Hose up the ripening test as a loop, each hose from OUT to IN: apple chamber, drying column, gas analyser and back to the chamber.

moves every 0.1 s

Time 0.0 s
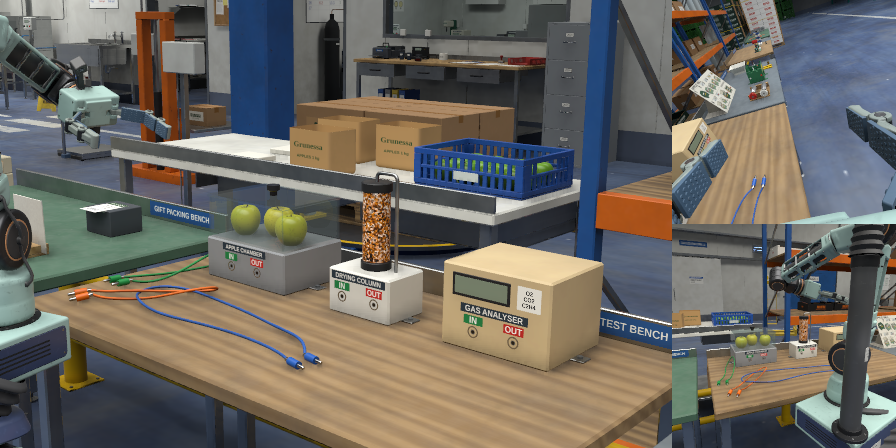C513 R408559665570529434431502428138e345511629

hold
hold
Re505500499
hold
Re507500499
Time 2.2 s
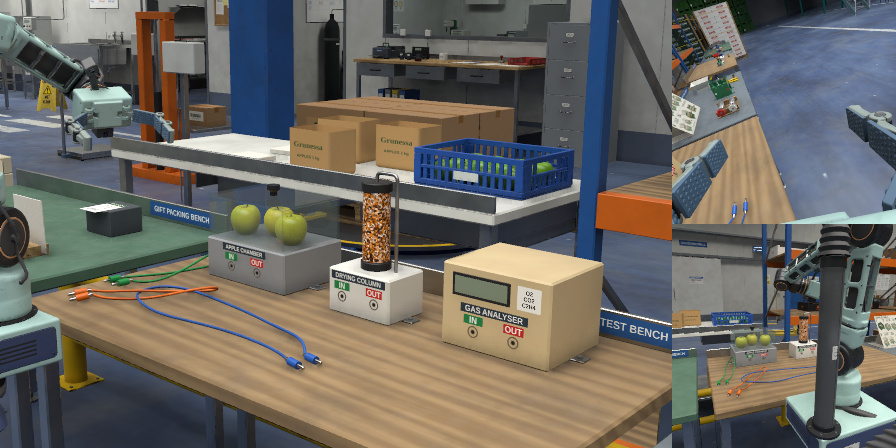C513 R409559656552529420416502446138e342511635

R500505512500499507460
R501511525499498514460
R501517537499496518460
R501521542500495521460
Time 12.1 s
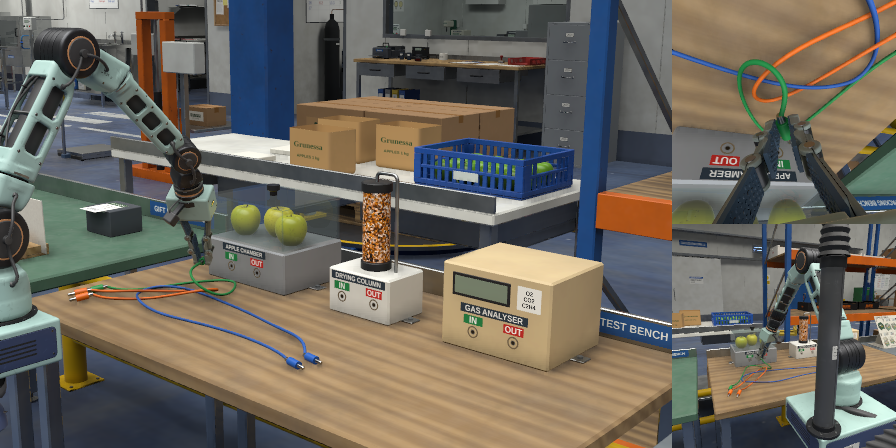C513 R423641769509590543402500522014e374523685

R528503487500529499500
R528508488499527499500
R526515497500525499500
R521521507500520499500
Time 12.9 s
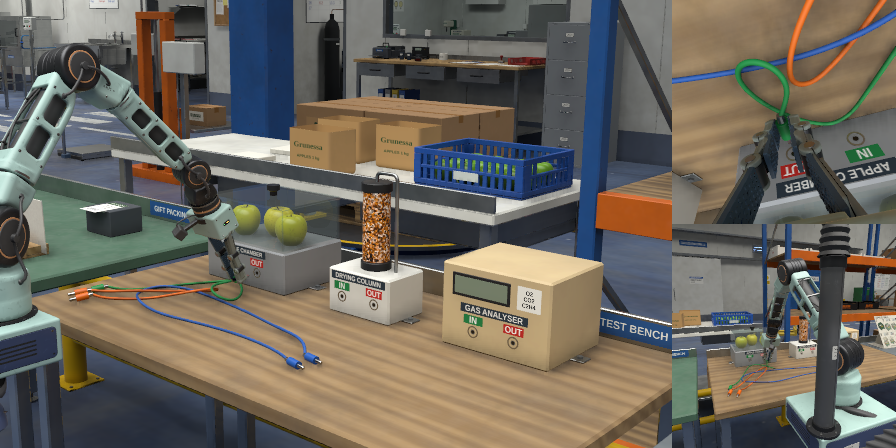C513 R441651770529590533426500567014e370533701

R500499500
hold
hold
R503500504500501499500
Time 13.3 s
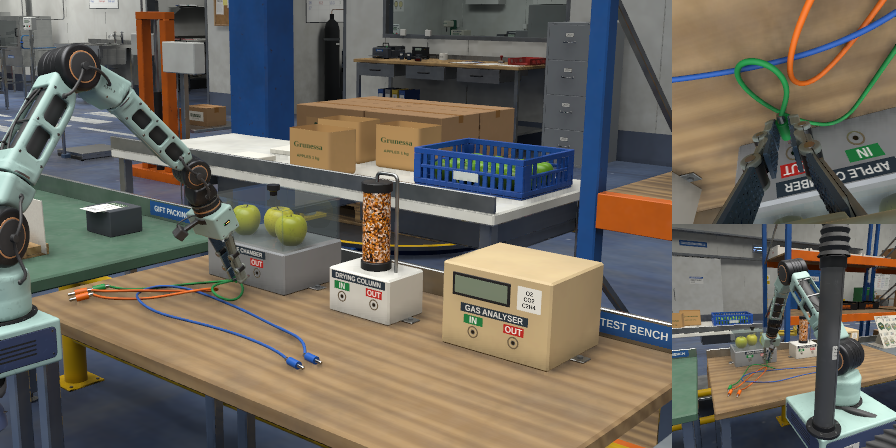C513 R441651770529590533425500567014e370532701

R507499509500502499500
R507500509
R505500506
R504500504
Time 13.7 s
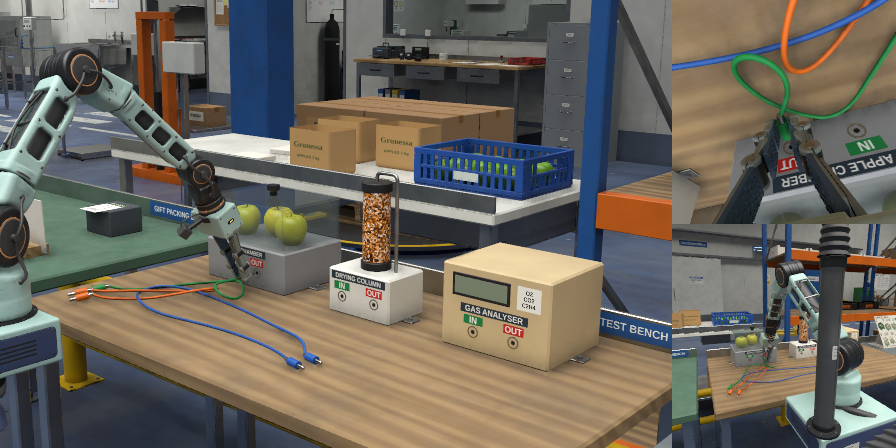C513 R443651774530590533427500568014e370535704

R504500504
R503500504
R503500504
R504500505
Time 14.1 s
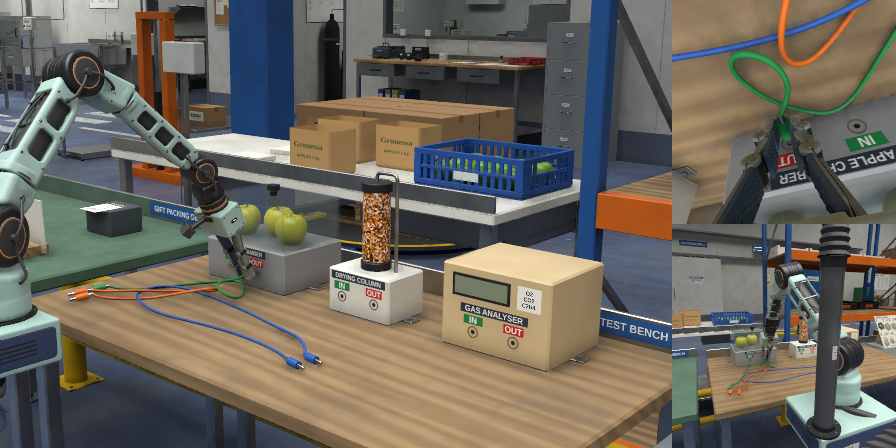C513 R445651775530590533427500568014e371536705

R505500505
hold
hold
R506500506
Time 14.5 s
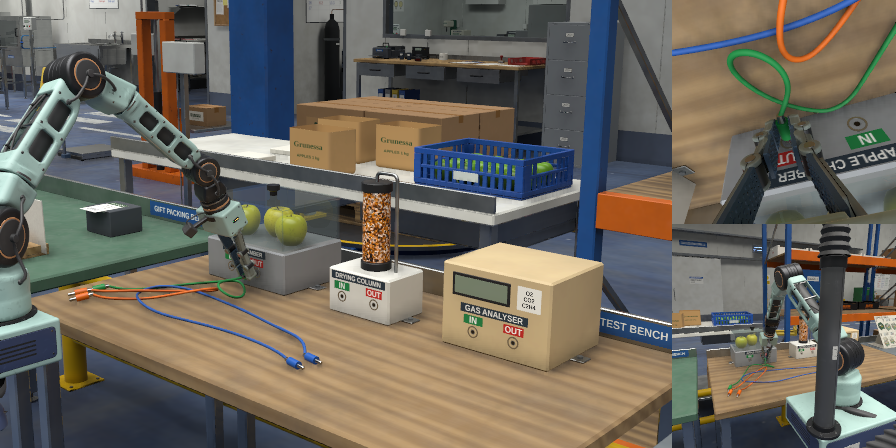C513 R445651776530590532427500568014e372537705

R509500510
R512499513
R513498514
R515498516
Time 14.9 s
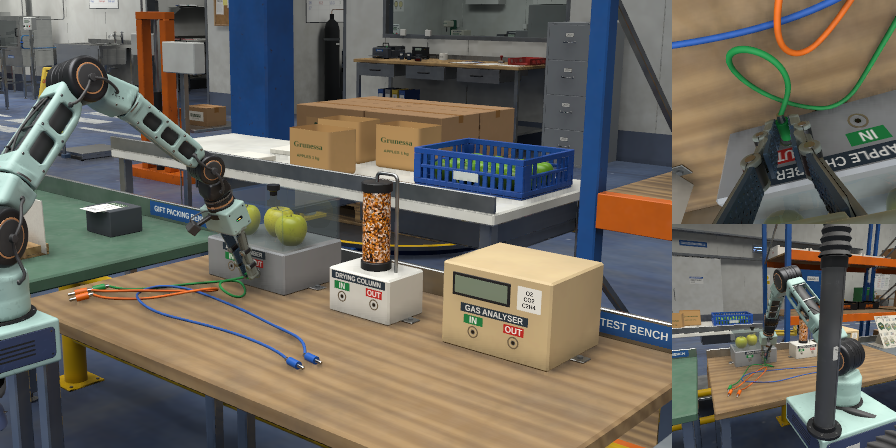C513 R447651777528591530427500568014e373539708

R516497518
hold
R514497515
R508498509
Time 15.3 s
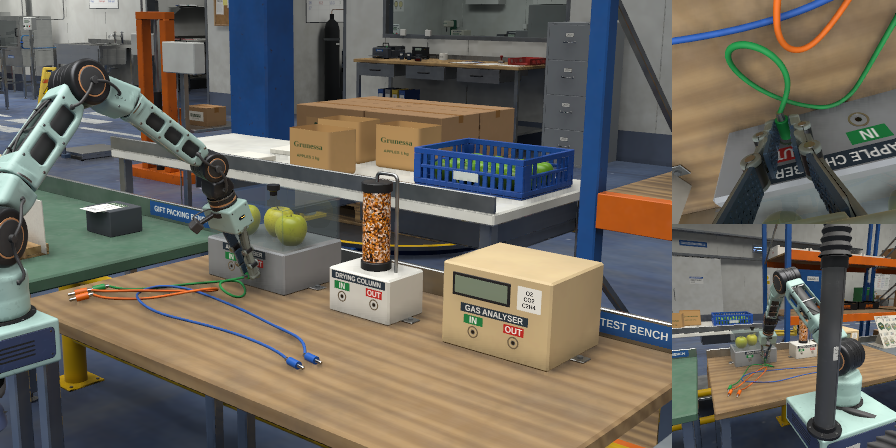C513 R447651778527592529426500568014e374540708

R503499504
R500500501
R499500499
R499500499
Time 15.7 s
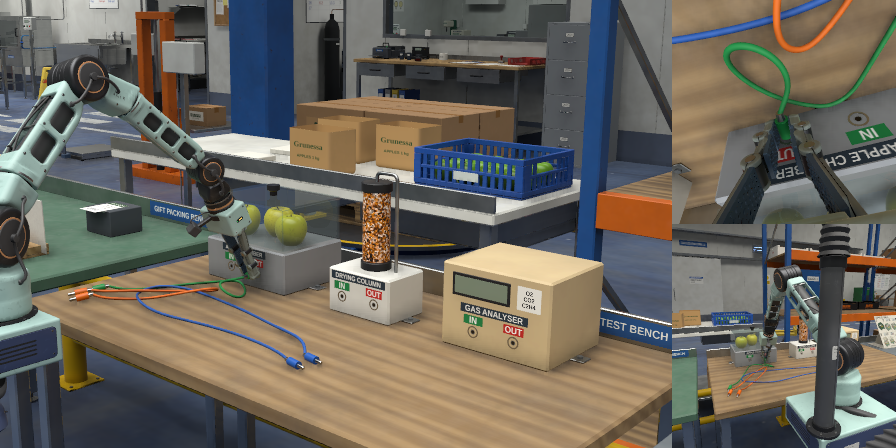C513 R447651778530590532427500568014e373538707

hold
R499499499
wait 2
R499500499
R500500500500500500510e496502503
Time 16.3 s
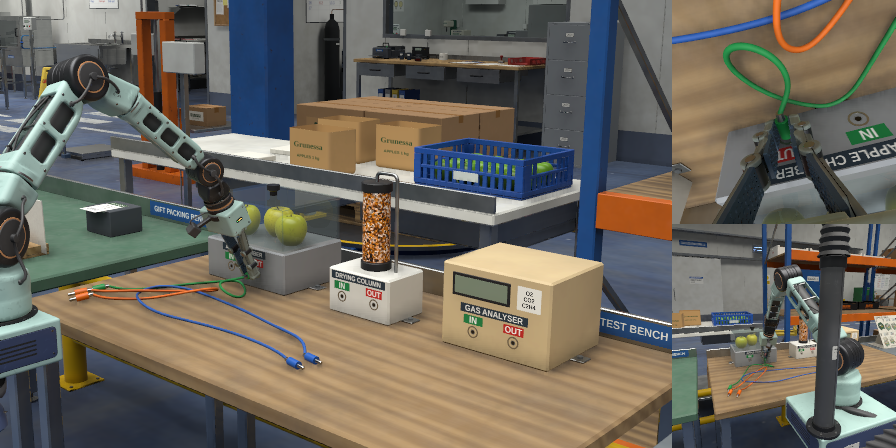C513 R447651778530590533426500568014e373538706

R500500500500500500505e496502503
Re498500501
hold
hold
R498502498
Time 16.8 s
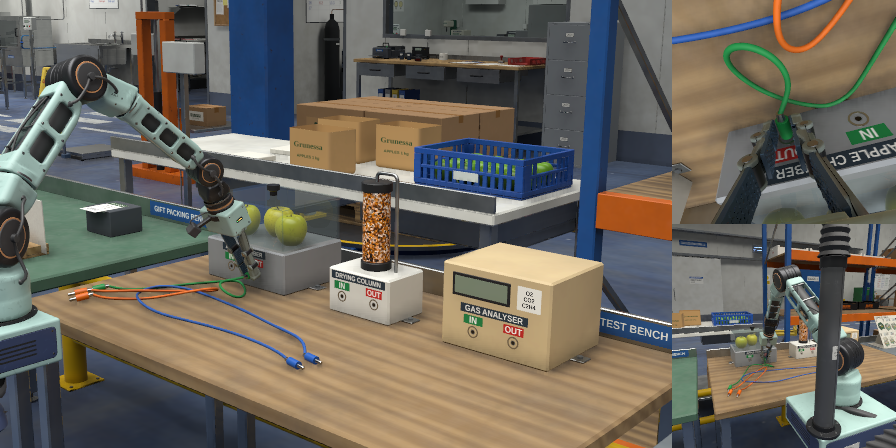C513 R447651778530590533426500568019e372538707

R496503496500500500480
R497501497
hold
hold
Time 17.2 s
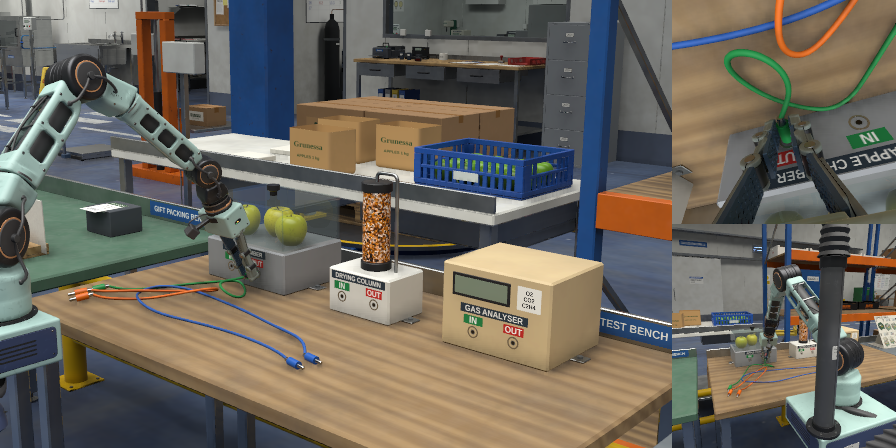C513 R446652777530589533426500568015e371538707

hold
hold
hold
hold
R500499500498500501500
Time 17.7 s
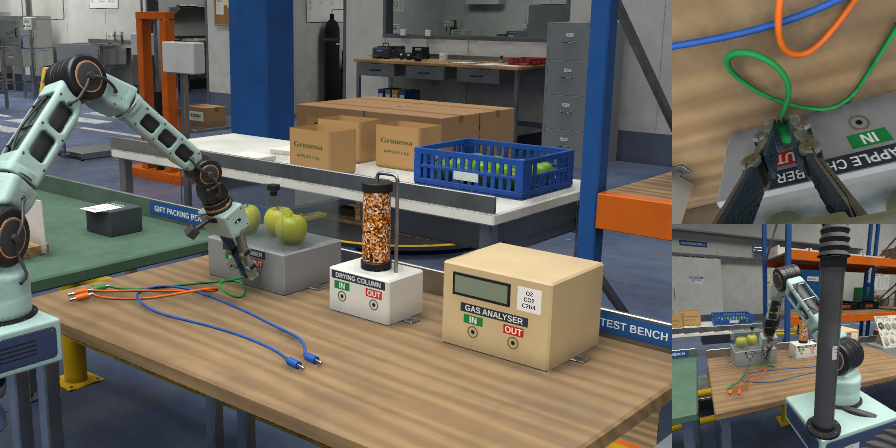C513 R446652777530589533426500568014e371538707

R501499501497500503500
R503499503497499502500
R505499505
R508499509
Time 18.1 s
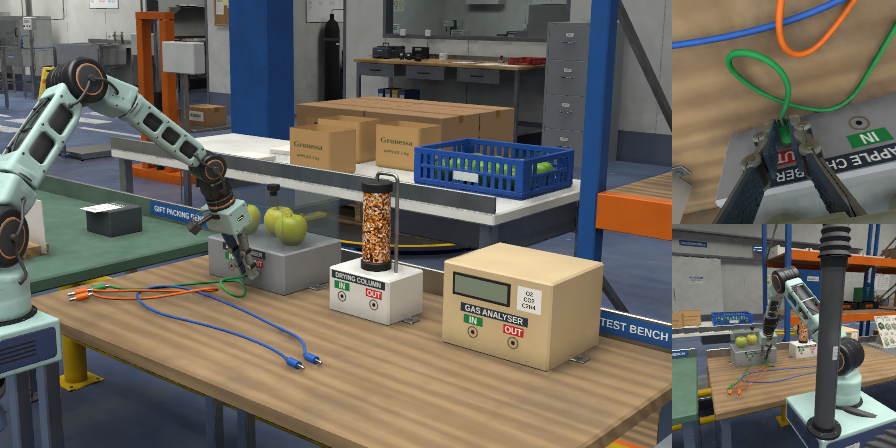C513 R447651777527592529426501567014e372540709

R512499513
R514498516
R516498518
hold
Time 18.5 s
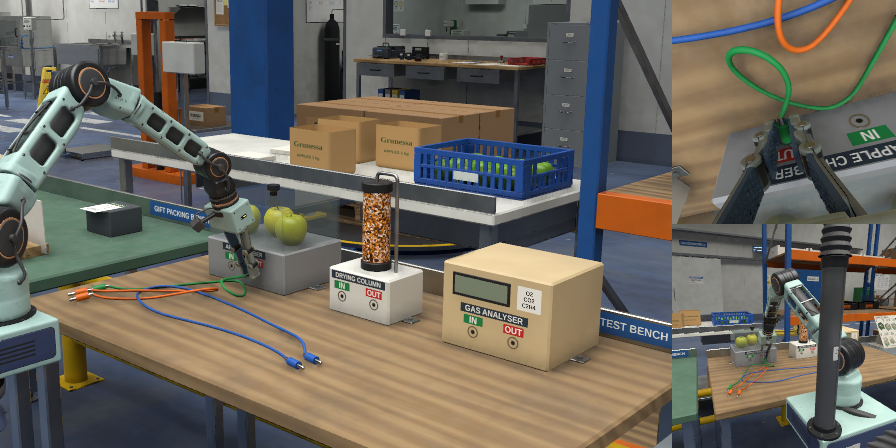C513 R447651778525593527426501567014e373542710

R512498514
R507499509
R502500503
R499500500
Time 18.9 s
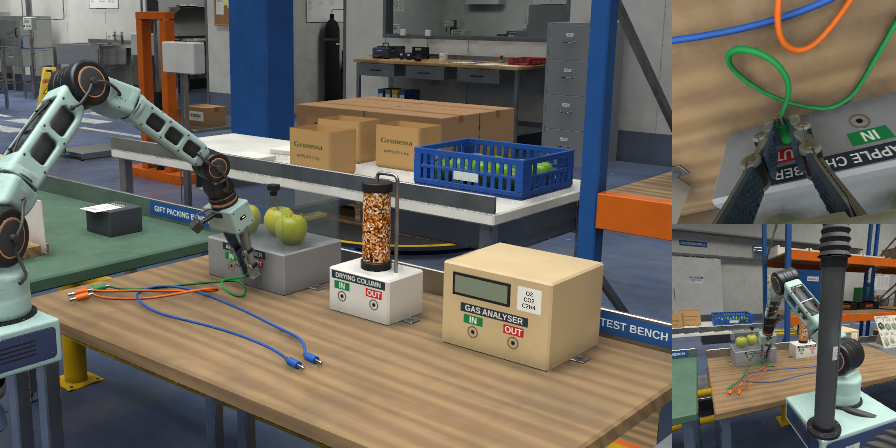C513 R447651778527592528426501567014e373541709

R498500498
R498500498
hold
hold
R499500499500500500517
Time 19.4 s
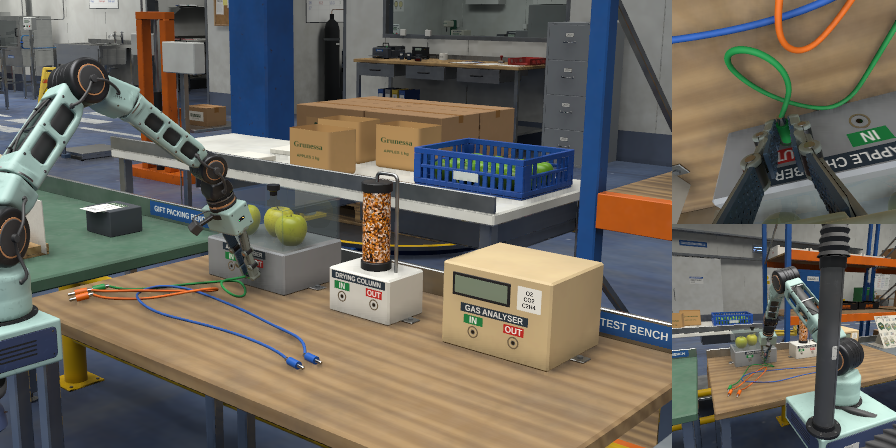C513 R447652778528591530426501567014e372540708

R500500500
hold
hold
hold
